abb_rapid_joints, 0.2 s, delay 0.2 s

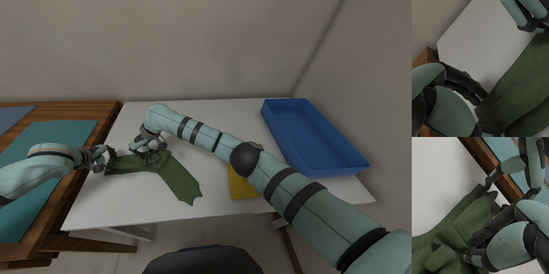R joints 81 1 -49 56 97 -80 -13, 501 193 37, 0 0 -100, -8 100 0, 0, tips 14 30 105, 18 43 106, 5 41 105. L joints 28 76 -24 124 66 -77 75, 488 316 30, 1 -2 -100, -100 0 -1, 41, tips 12 -13 104, 18 -66 106, 4 -66 105. Torso joints 180. Base. Head -6 37. Camera 187 -6 494, 65 -8 -76, -10 -100 2
T_ROB_R: MoveAbsJ [81.5,1.2,-48.9,56.4,97.3,-80.1,-13.4], vmax, fine, tool0;
T_ROB_R: g_MoveTo 0.0;
T_ROB_R: Set_thumb [14.0,30.1,105.1];
T_ROB_R: Set_index [17.5,43.3,105.6];
T_ROB_R: Set_middle [4.7,41.1,105.0];
T_ROB_L: MoveAbsJ [27.8,75.6,-23.9,124.0,66.2,-76.8,75.1], vmax, fine, tool0;
T_ROB_L: g_MoveTo 40.6;
T_ROB_L: Set_thumb [12.5,-12.8,104.5];
T_ROB_L: Set_index [17.6,-66.0,105.5];
T_ROB_L: Set_middle [3.7,-65.9,105.3];
Set_torso [180.2];
Set_base [0.0,0.0,0.0];
Set_head [-5.7,37.2];

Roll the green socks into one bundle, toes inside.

T_ROB_R: MoveAbsJ [82.2,2.1,-48.7,58.2,98.0,-81.4,-11.6], vmax, fine, tool0;
T_ROB_R: g_MoveTo 47.4;
T_ROB_R: Set_thumb [12.9,8.9,104.6];
T_ROB_R: Set_index [17.5,69.2,105.1];
T_ROB_R: Set_middle [3.8,68.9,105.1];
T_ROB_L: MoveAbsJ [24.9,80.3,-20.5,121.9,73.5,-62.5,53.8], vmax, fine, tool0;
T_ROB_L: Set_thumb [12.5,-12.3,104.4];
T_ROB_L: Set_index [17.7,-66.3,105.3];
T_ROB_L: Set_middle [3.4,-65.2,105.4];
Set_base [0.1,0.2,0.0];
